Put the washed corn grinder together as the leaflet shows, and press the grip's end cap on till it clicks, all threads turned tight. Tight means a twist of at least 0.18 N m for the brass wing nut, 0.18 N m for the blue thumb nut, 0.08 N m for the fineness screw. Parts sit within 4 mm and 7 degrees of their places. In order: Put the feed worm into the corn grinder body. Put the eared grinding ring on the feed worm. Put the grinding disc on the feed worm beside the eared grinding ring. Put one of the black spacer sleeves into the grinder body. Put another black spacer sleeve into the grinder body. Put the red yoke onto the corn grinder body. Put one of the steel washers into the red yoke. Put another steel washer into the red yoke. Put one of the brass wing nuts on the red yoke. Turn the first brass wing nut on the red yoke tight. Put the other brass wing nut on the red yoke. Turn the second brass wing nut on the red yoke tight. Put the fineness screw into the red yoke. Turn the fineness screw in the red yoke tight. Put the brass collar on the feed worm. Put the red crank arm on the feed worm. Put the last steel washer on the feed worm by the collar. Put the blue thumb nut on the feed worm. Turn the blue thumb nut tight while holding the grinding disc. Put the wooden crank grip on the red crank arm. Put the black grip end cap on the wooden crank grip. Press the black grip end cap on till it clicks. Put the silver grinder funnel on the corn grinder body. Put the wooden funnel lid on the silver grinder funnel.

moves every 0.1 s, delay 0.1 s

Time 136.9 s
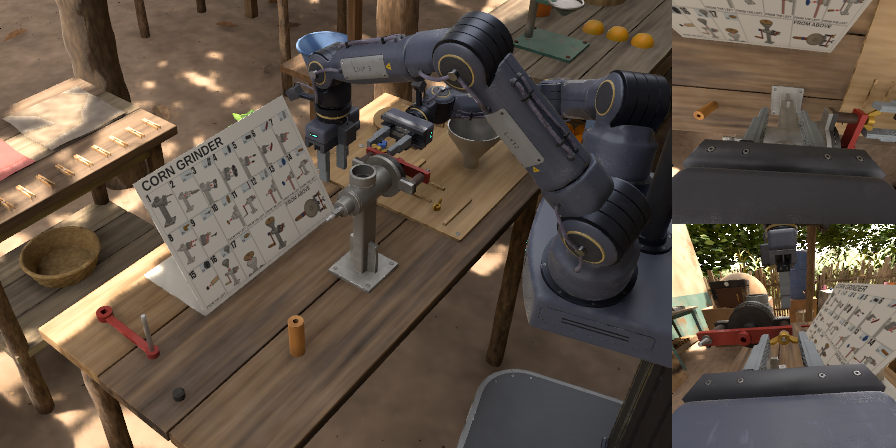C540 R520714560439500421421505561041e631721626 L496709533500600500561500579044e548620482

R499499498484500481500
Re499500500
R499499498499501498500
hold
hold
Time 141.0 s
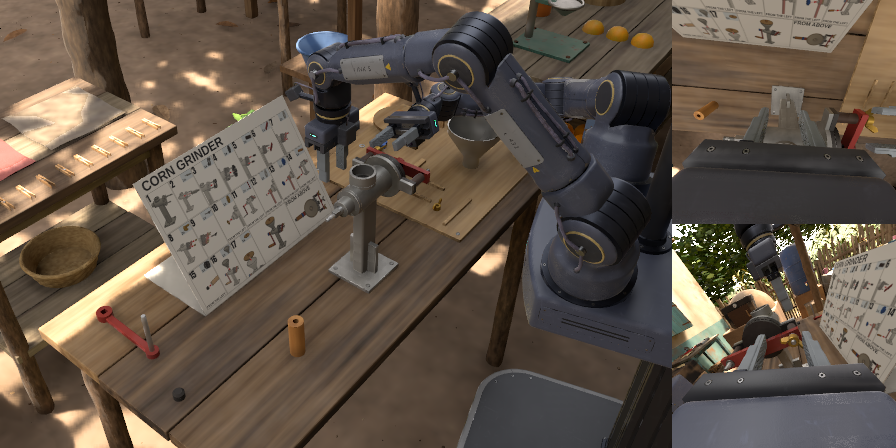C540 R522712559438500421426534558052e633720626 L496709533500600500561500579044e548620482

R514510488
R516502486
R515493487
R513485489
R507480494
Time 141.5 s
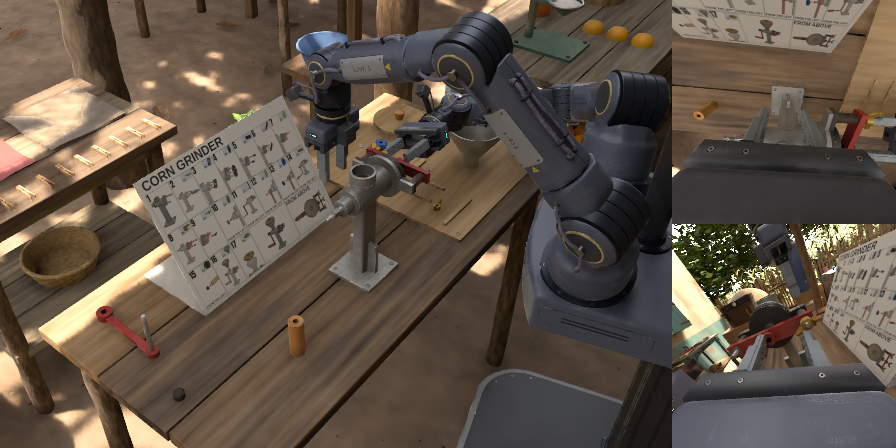C540 R528714554438500422426534558053e638723625 L496709533500600500561500579044e548620482

R499479500
R492482505
R487488509
R486498511e489498500
R486506511
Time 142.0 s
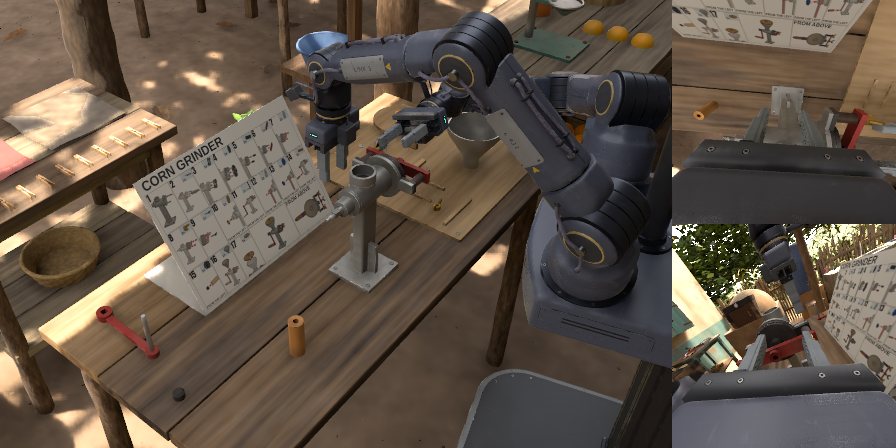C540 R526706556439500421426534558051e635717628 L496709533500600500561500579044e548620482

R489513508
R494518504
R502519497
R509517492
R514509488
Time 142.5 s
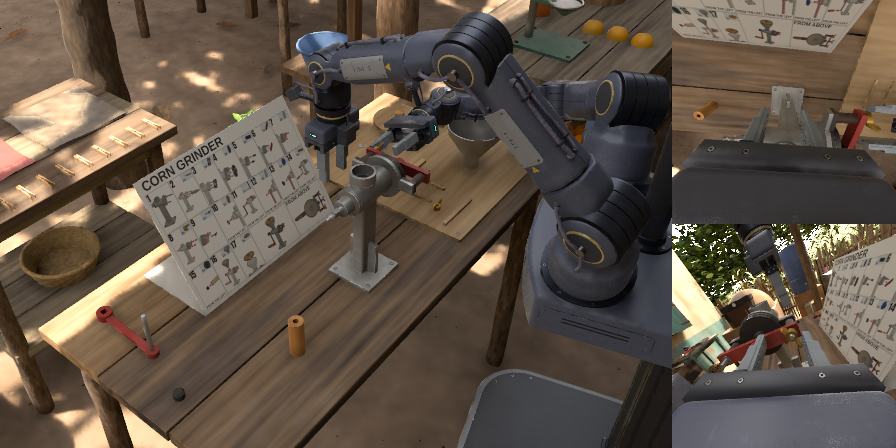C540 R523714558438500421426534558052e633722626 L496709533500600500561500579044e548620482

R517501486
R515492487
R512484489
R506479494
R499479500
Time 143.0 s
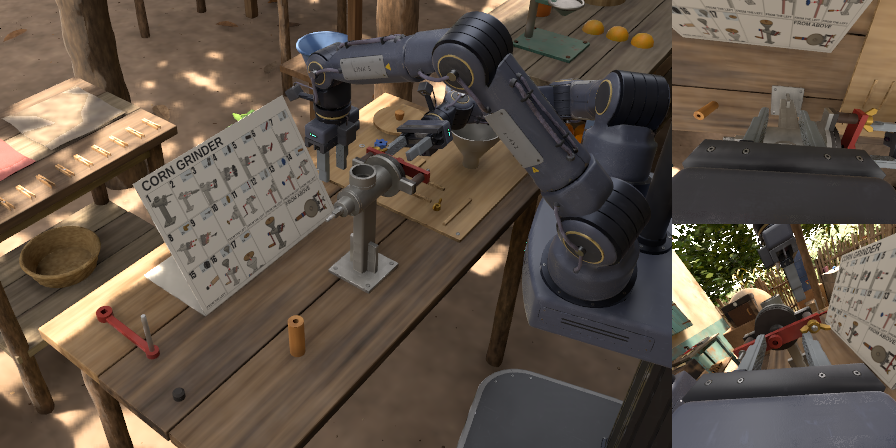C540 R529712553438500422426534558052e638721626 L496709533500600500561500579044e548620482

R491483506
R486489510
R485499511
R486507511
R490514508
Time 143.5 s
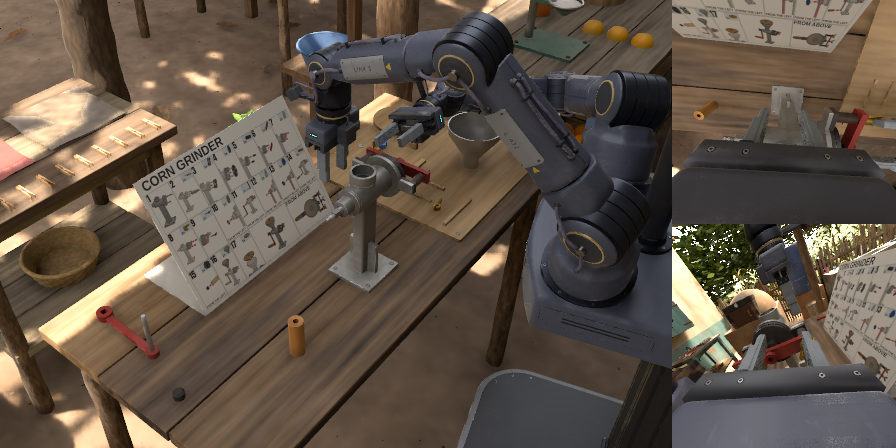C540 R524707557439500421426534558051e634718628 L496709533500600500561500579044e548620482

R496519503e499510494
R503519497
R510516492
R515509488
R516500486
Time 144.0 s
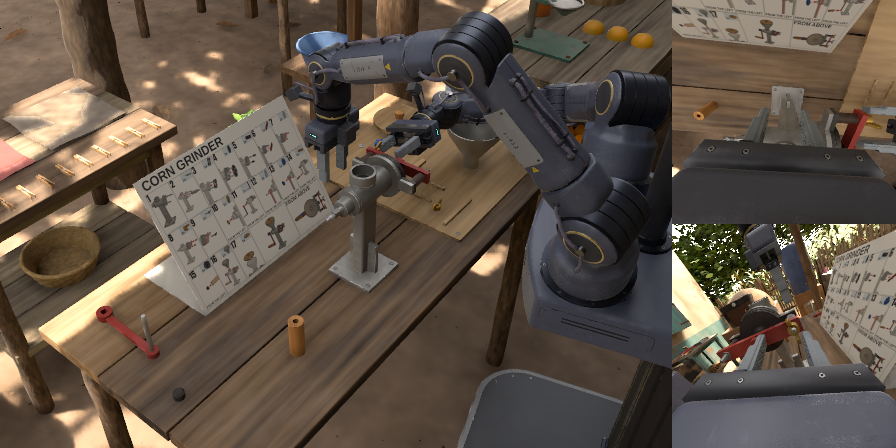C540 R524716557438500422426534558052e635723625 L496709533500600500561500579044e548620482

R514494488
R511491490
R506492494
R504494496
hold
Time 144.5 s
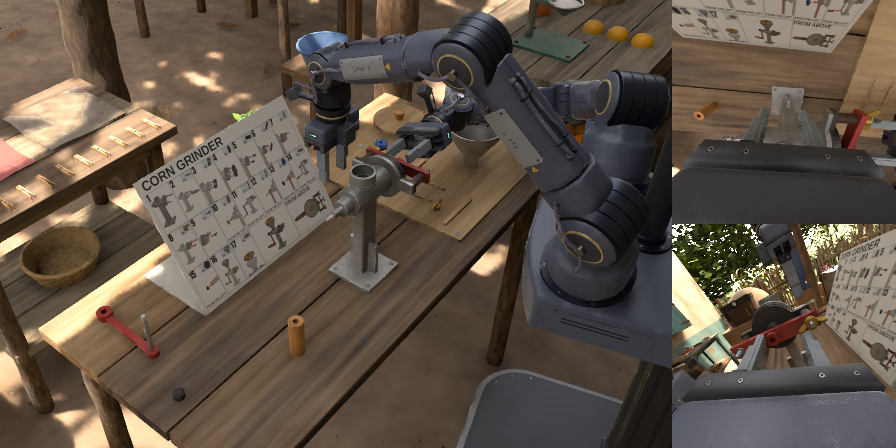C540 R528714553438501422427535559054e638722626 L496709533500600500561500579044e548620482

hold
R497500501
R494505506
R501505515
R511503520504500501500
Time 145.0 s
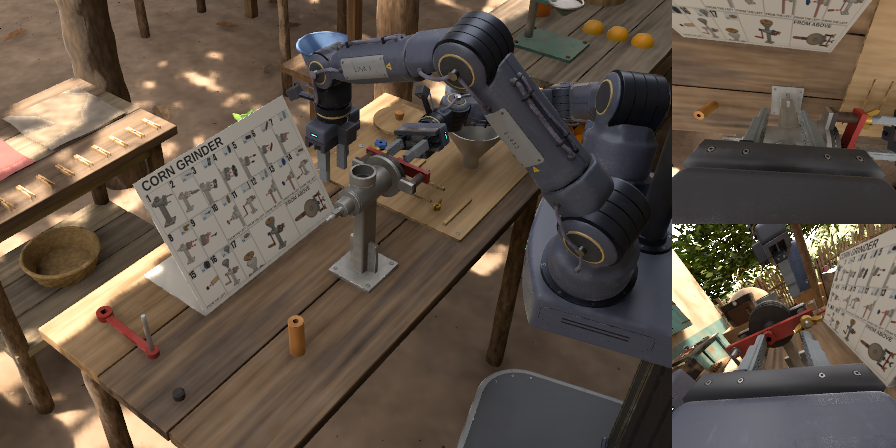C540 R527716555438500421426534558052e638723625 L496709533500600500561500579044e548619482

R514505515514499504500
R511509506525498506500
R508511500530496507500e497456520
R508511498531495507500
R508512499531493507500
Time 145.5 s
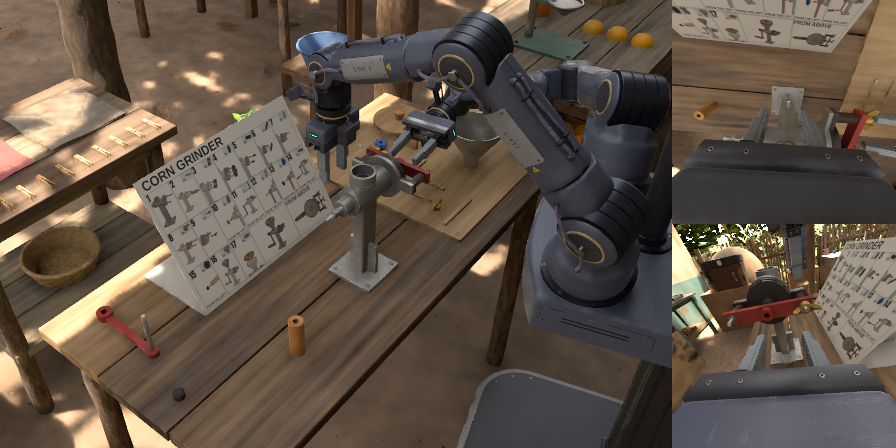C540 R533720561440523423422505562052e642712631 L496709533500600500561500579044e548620482

R509511500530491506500
R510511501530489506500
R510511501529488505500
R510511502528486504500
R511511503528485503500
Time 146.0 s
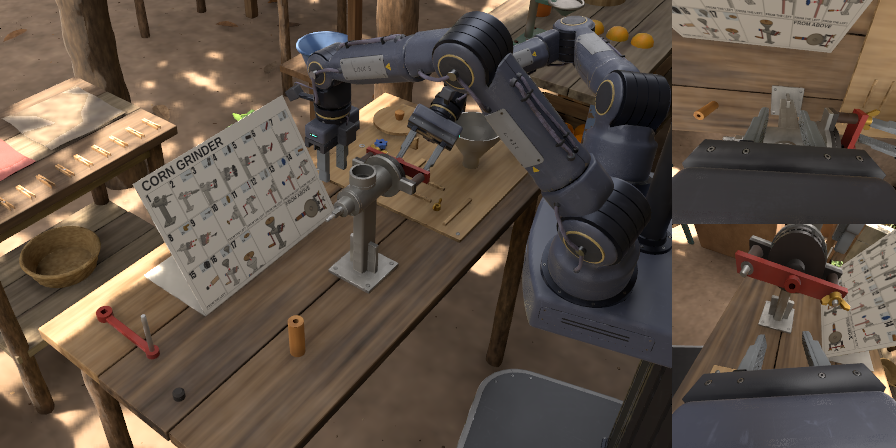C540 R538727561449557435414466538052e637687637 L496709533500600500561500579044e548620482

R511511504528483502500
R512511504526482501500
R512511505525480500500
R513512506525480499500
R513512507524479498500
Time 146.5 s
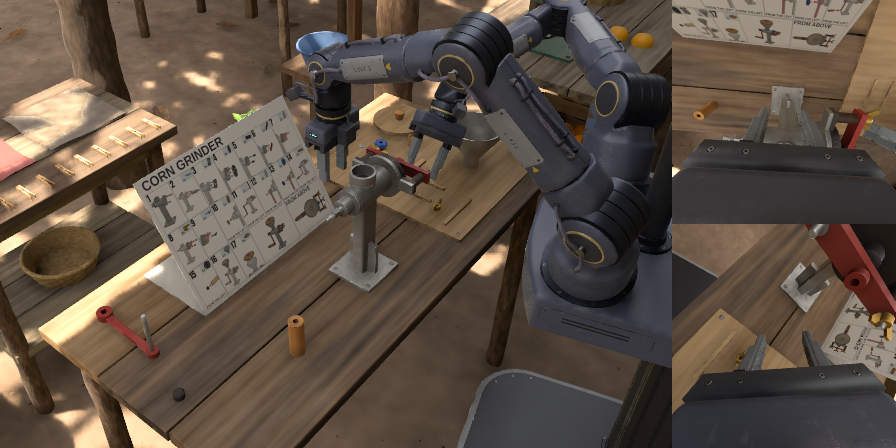C540 R544733564466583455411456488052e627669635 L496709533500600500561500579044e548620482

R515513507522478497500
R515514508521477495500
R516515510520476494500
R516518511519476493500
R517521513518476492500
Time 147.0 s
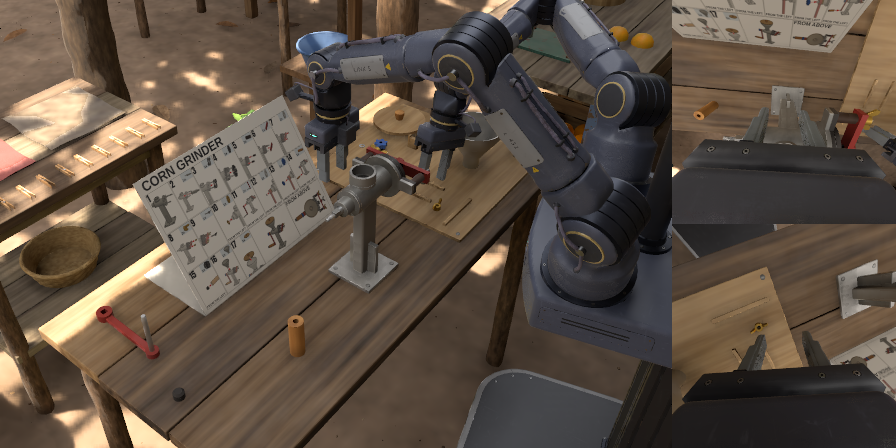C540 R551741569486597482425478437052e616660630 L496709533500600500561500579044e548620482

R514523511515480492500
R511524509511484493500
R506515505506491496500
hold
hold
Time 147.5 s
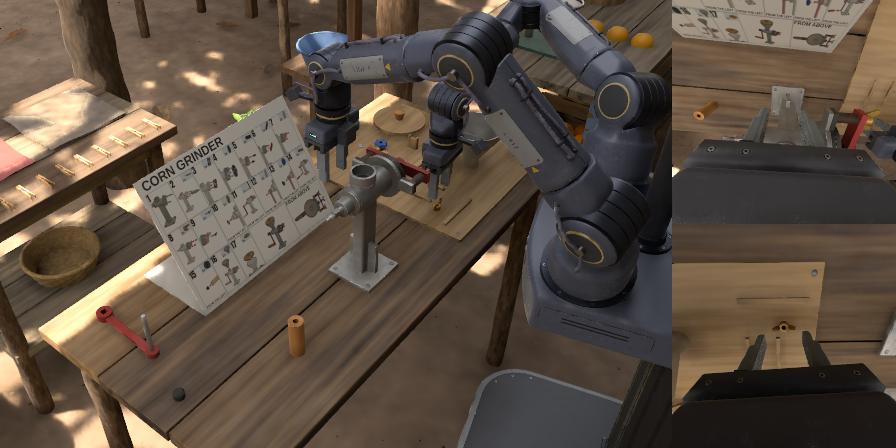C540 R556752574500600500445500416052e606660626 L496709533500600500561500579044e548620482

R501507499500501500500e497509501
R501515499e495515501
R501519499500501500500
R500518499
R500517499
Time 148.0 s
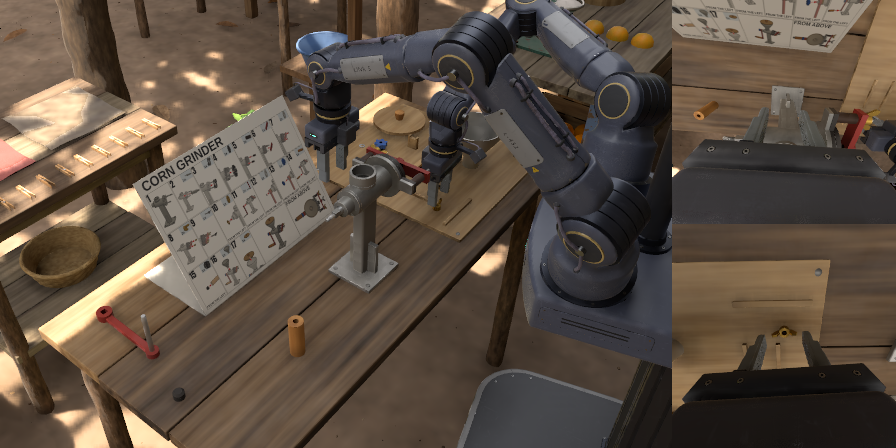C540 R557758574500600500444500417052e605665626 L496709533500600500561500579044e548620482

R501514499
R501508499
hold
hold
R501499499500501500460
R501499499500501500460
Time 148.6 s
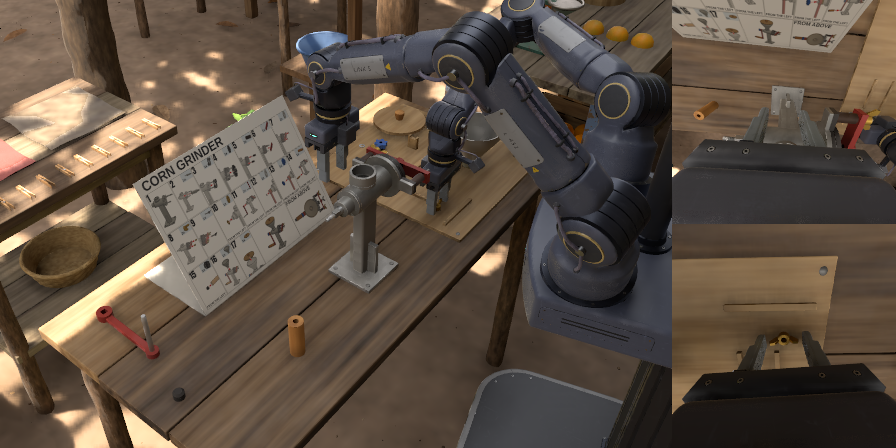C540 R557763574500600500444500417052e603668626 L496709533500600500561500579044e548620482

R501499499500500500460
R500499500500500500460
R500499500500500500490
R501499499501500500490
R501499499501500500490
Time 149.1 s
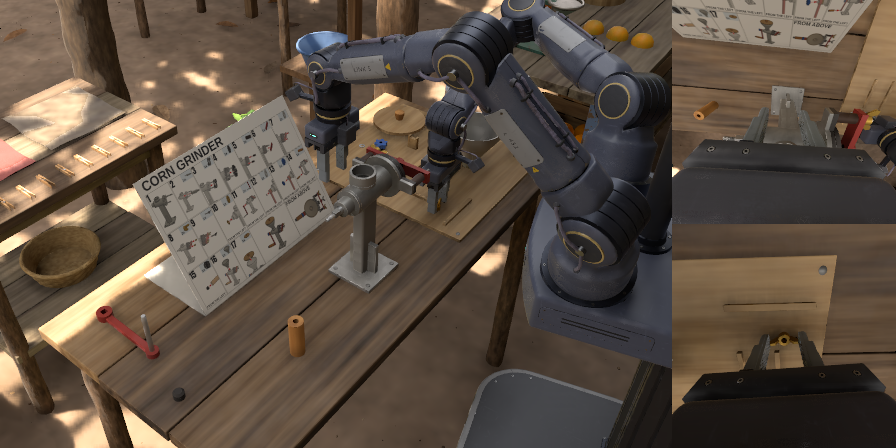C540 R557763574500600500444500417041e603668626 L496709533500600500561500579044e548620482

hold
hold
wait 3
R500487499
R501475499498501501500e511486503
R502470499491506507500e531489513
